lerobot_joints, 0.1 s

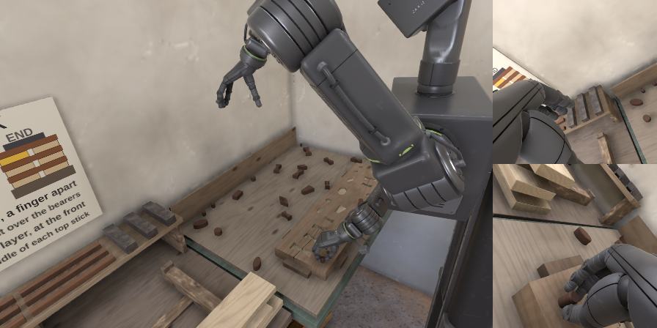R joints -1 30 -72 116 -35 -68 69, 269 -30 75, 13 -1 -99, 96 25 13, 12, tips 8 31 104, 18 56 106, 4 54 107, -9 34 55, -18 33 50. L joints 146 17 -116 100 106 -68 75, 485 6 608, 0 0 -100, -100 0 0, 81, tips 13 10 103, 18 -89 104, 3 -90 105, -11 -90 102, -24 -88 86. Torso joints 906. Base. Camera 124 681 837, 42 -77 -47, -90 -42 -11
{"right_j1.pos": -1.4, "right_j2.pos": 30.4, "right_j3.pos": -72.4, "right_j4.pos": 115.7, "right_j5.pos": -34.6, "right_j6.pos": -68.1, "right_j7.pos": 69.0, "right_grip.pos": 14, "right_thumb_x.pos": 8.5, "right_thumb_y.pos": 31.0, "right_thumb_z.pos": 104.3, "right_index_x.pos": 18.3, "right_index_y.pos": 56.2, "right_index_z.pos": 105.8, "right_middle_x.pos": 3.9, "right_middle_y.pos": 54.3, "right_middle_z.pos": 106.6, "right_ring_x.pos": -8.5, "right_ring_y.pos": 33.8, "right_ring_z.pos": 55.4, "right_little_x.pos": -17.6, "right_little_y.pos": 33.1, "right_little_z.pos": 50.0, "left_j1.pos": 146.2, "left_j2.pos": 17.2, "left_j3.pos": -115.8, "left_j4.pos": 99.8, "left_j5.pos": 105.9, "left_j6.pos": -68.2, "left_j7.pos": 75.4, "left_grip.pos": 100, "left_thumb_x.pos": 12.7, "left_thumb_y.pos": 10.3, "left_thumb_z.pos": 103.3, "left_index_x.pos": 17.7, "left_index_y.pos": -89.0, "left_index_z.pos": 104.3, "left_middle_x.pos": 3.3, "left_middle_y.pos": -89.5, "left_middle_z.pos": 105.2, "left_ring_x.pos": -10.5, "left_ring_y.pos": -90.1, "left_ring_z.pos": 102.1, "left_little_x.pos": -23.7, "left_little_y.pos": -87.9, "left_little_z.pos": 85.7, "t1.pos": 905.7, "forward.pos": 0.0, "left.pos": 0.0, "turn_left.pos": 0.0}

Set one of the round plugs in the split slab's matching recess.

{"right_j1.pos": -1.3, "right_j2.pos": 30.8, "right_j3.pos": -71.8, "right_j4.pos": 119.1, "right_j5.pos": -33.2, "right_j6.pos": -70.3, "right_j7.pos": 66.8, "right_grip.pos": 43, "right_thumb_x.pos": 11.1, "right_thumb_y.pos": 14.8, "right_thumb_z.pos": 104.4, "right_index_x.pos": 18.8, "right_index_y.pos": 68.9, "right_index_z.pos": 105.2, "right_middle_x.pos": 4.9, "right_middle_y.pos": 67.3, "right_middle_z.pos": 105.0, "right_ring_x.pos": -8.6, "right_ring_y.pos": 33.8, "right_ring_z.pos": 55.4, "right_little_x.pos": -17.3, "right_little_y.pos": 33.1, "right_little_z.pos": 50.1, "left_j1.pos": 146.2, "left_j2.pos": 17.1, "left_j3.pos": -115.8, "left_j4.pos": 99.8, "left_j5.pos": 105.9, "left_j6.pos": -68.2, "left_j7.pos": 75.4, "left_grip.pos": 100, "left_thumb_x.pos": 12.7, "left_thumb_y.pos": 10.3, "left_thumb_z.pos": 103.3, "left_index_x.pos": 17.7, "left_index_y.pos": -89.0, "left_index_z.pos": 104.3, "left_middle_x.pos": 3.3, "left_middle_y.pos": -89.5, "left_middle_z.pos": 105.2, "left_ring_x.pos": -10.5, "left_ring_y.pos": -90.1, "left_ring_z.pos": 102.1, "left_little_x.pos": -23.7, "left_little_y.pos": -87.9, "left_little_z.pos": 85.7, "t1.pos": 905.7, "forward.pos": 0.0, "left.pos": 0.0, "turn_left.pos": 0.0}
